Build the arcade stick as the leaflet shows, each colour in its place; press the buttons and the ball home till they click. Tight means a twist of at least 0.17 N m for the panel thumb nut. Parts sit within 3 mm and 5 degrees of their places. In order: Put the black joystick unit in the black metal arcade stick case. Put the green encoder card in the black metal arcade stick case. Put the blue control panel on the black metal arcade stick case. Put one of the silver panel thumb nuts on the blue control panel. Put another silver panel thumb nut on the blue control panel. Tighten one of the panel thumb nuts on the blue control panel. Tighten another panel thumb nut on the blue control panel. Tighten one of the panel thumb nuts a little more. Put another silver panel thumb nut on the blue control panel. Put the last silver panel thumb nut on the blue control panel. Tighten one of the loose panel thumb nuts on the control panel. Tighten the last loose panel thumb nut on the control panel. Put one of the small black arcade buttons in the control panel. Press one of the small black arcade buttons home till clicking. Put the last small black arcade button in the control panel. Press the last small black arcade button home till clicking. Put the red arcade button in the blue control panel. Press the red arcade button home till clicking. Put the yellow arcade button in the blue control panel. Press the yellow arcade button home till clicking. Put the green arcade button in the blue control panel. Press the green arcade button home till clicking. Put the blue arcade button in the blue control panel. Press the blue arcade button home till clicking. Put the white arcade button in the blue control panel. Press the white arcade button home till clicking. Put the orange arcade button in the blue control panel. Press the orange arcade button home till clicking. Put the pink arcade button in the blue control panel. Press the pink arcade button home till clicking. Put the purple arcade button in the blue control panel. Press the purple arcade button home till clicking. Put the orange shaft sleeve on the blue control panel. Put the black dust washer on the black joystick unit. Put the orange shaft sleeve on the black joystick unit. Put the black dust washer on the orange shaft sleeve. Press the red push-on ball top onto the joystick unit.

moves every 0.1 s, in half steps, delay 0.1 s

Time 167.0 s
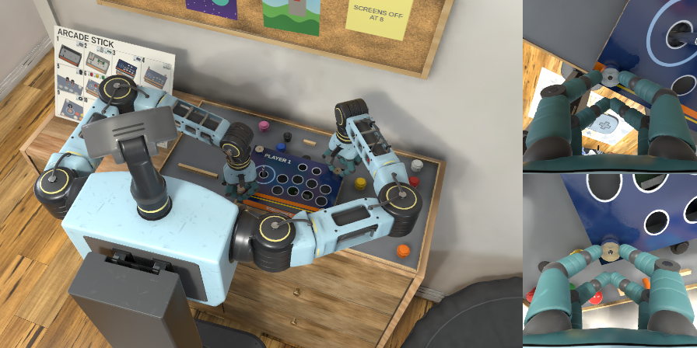C554 R553784463500600500428500570017t518484630i519517631m481505626r481495626e568724388 L481784442500600500600500507017t518517631i519484631m481495627r481506627e408716463

R504496472500662500500e506498479 L472498509502658501500
R498496472500662500500e505494483 L475498514502658501500
R491496472500662500500 L478498517500658500500
R487496473500662500500 L482498520500658500500t500479490
R484496477500660500500 L487498521500656500500
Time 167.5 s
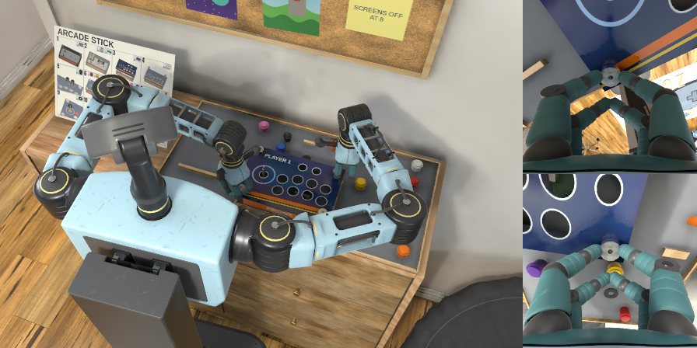C554 R554784459500600500528500596017t519484630i519517631m481505626r481495626e569724383 L477784444500600500556500417017t518517631i519484631m481495627r481506627e404716464

R485496481500624500500 L491498518502622501500
R489496488500578500500 L493498510502576501500
hold
hold
L494498498500504500500
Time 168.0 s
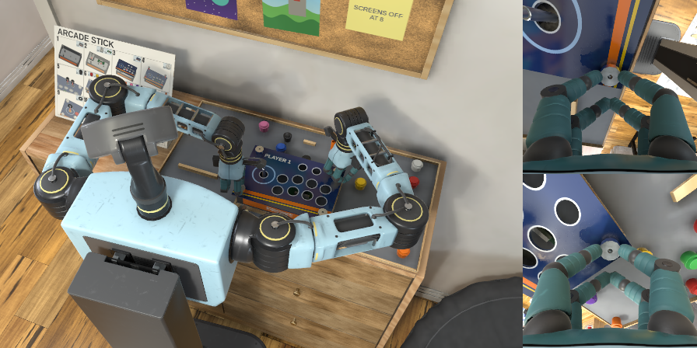C554 R552784456501600500586500552017t519484630i519517631m481505626r481495626e569724381 L477784447500600500487500401017t519517630i519484631m481495627r481506627e402717464

hold
hold
R495496494502522501500i499468483 L495498503500526500500
R492496493502544501500 L496498507500552500500
R488496492502564501500 L497498510500574500500
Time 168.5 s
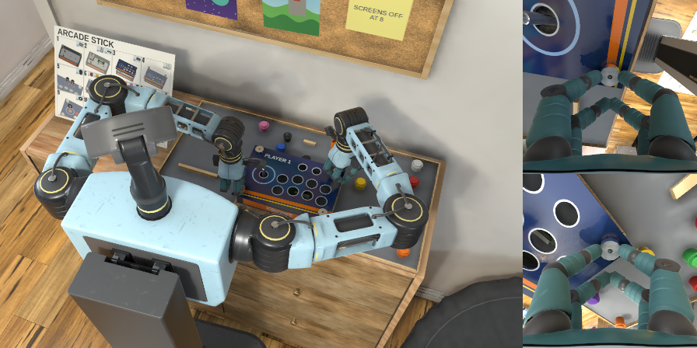C554 R552784456500600500587500549017t519484630i519517631m481505626r481495626e569724381 L477784447500600500483500402017t519516630i519484631m481495627r481506627e402717464

R487496494500572500500 L499498510500584500500
R485496495500576500500 L501498511500588500500
R485496495500576500500e499498504 L503498511500590500500
R486496498500576500500e500492506 L503498509500590500500
R486496498500572500500e499496504 L506498508502586501500
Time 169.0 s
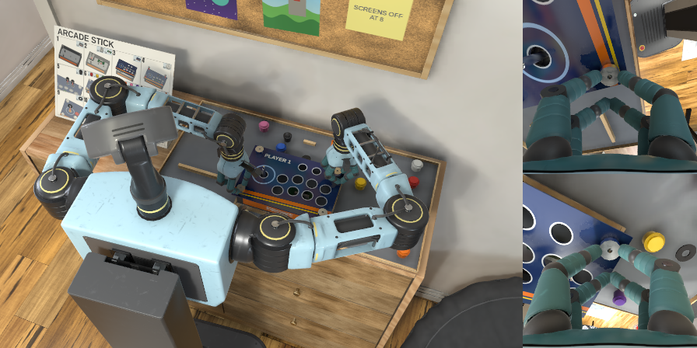C554 R550784455500600500600500506016t519484630i519517631m481505626r481495626e570725381 L477784449500600500436500423016t519516630i519483631m481495627r481506627e403718464

R490496499500554500500e499500504 L503498505502564501500
R492496500500534500500i499469482e499502502
Re499500502 L498498499500518500500
hold
hold
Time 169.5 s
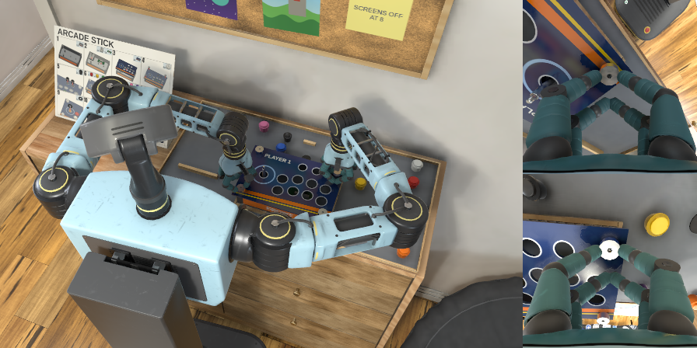C554 R548784455500600500596500474017t518484631i519517631m481505626r481495626e569724381 L479784450500600500412500453016t519516630i519483631m481495627r481506627e404718464

Rt501520491i499469482
Ri499469482 L496498499500504500500
Ri499469482 L498498499500520500500
Ri499469482 L502498501500538500500
Ri498469482 L504498501500554500500t499480491i501533482
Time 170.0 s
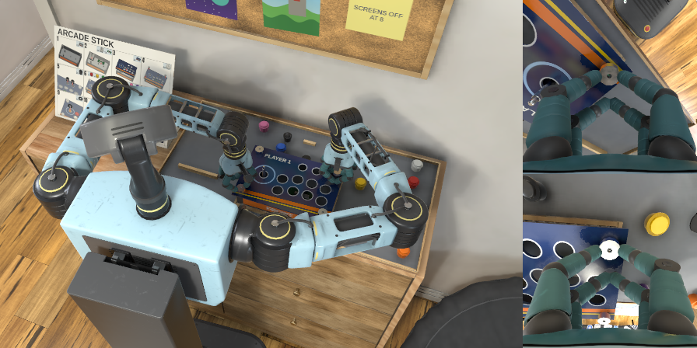C554 R548784455500600500596500473017t518484631i519517631m481505626r481495626e569724382 L479784450500600500409500458017t519516630i519483631m481495627r481506627e404718464

Ri498468482 L506498500501562498500
Ri498468482 L506500500501564498500i501533482
Ri498468482 L505500497500562500500i501533482
Rt501520492i498468482 L503500497500546500500i501533482
Ri498468482 L501498496500528500500i501533482
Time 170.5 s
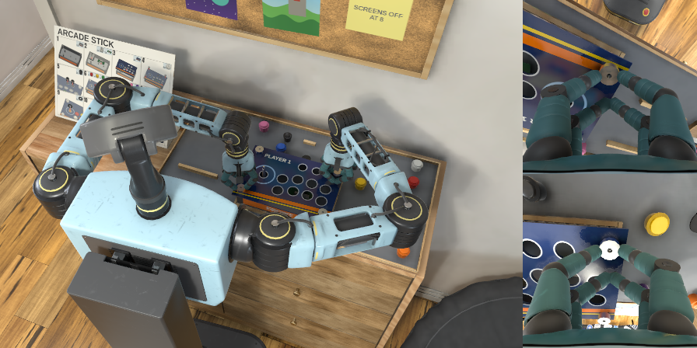C554 R548784455500600500596500473017t518484631i519517631m481505626r481495626e569724382 L481784451500600500400500495017t519516630i519483632m481495627r481506627e405718464

Ri498468482 Li502533482
Rt501520491i498469482 Li502533482
Ri498469482 Li502533481
Ri498469482 Li502533481
Rt501515494i498475488m500487493r500513493 Lt499485494i501526487m500514492r500486492
Rt500505498i499491497m500495498r500505498 Lt500495499i501509497m500505498r500495498
Rt500499500i500501500m500501500r500499500 Lt500501500i500499500m500499500r500501500
Rt500497500i500503500m500503500r500497500 Lt500503500i500497500m500497500r500503500
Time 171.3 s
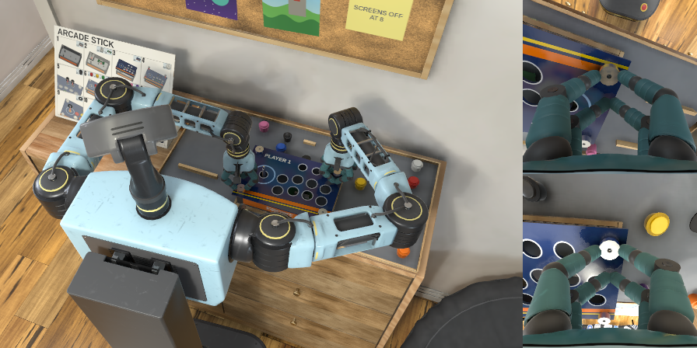C554 R548784455500600500596500473018t518483631i519517631m481506627r481494627e569724382 L481784451500600500400500503019t519517630i519482632m481494627r481506627e406718464

Rt500495500i500505500m500505500r500495500 L496500499t500505500i500496500m500495500r500505500
Rt501495500i500505500m500510502r500490502 L496500499t500506500i500496499m500489502r500510502
Rt501497500m500511503r500489503 Lt500504501m500488503r500511503
Ri500501500m500510503r500490503 Lt499501501i500499500m500490503r500510503
Rm500507502r500493502 Lm500493502r500507502
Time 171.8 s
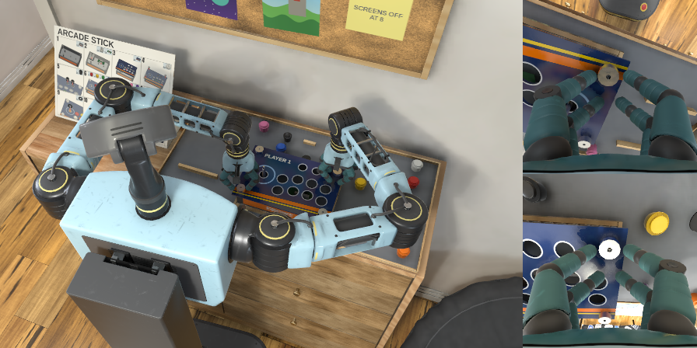C554 R548784455500600500596500472030t519477631i519524631m481516629r481484629e569724382 L481784451500600500400500504030t519523631i519476631m481483630r481517629e406718464

Ri500499500 Li500501500
Rm500503501r500497501
hold
R499498498 Lm500499500
hold
Lr500501500
R497496497t500498500i500502500m500503500r500497500 L496496499t500503500i500498500m500497500r500503500
R496480499 L496482499
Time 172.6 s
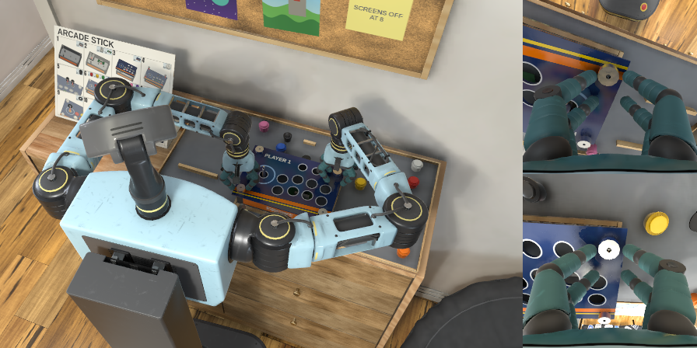C554 R548784455500600500596500472029t519477631i519523631m481522631r481478631e569724381 L481784451500600500400500504029t518522631i519477631m481478631r481522631e406718464

R496460501502498501500t500496500i500504500m500504500r500495500 L492464500500498500500
R491438510500488500500m500503500r500497500 L471444506500484500500
R483428522500474500500 L445434515500466500500
R471444542500450500500 L414436525500444500500
R460470563500428500500 L388448534500428500500
